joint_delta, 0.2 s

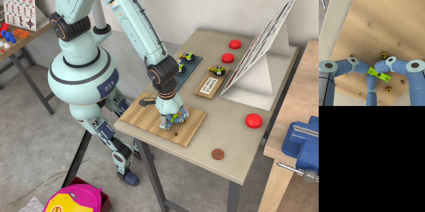R joints 13 36 106 3 32 -104, 458 -107 6, -1 0 -100, 3 100 0, 12, tips 0 -14 132, 13 7 132, -12 6 132. Torso joints 287. Base. Camera 820 -603 744, -44 54 -72, 86 49 -16

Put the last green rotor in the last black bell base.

R500498500500502500496t500500500i497499498m503499498
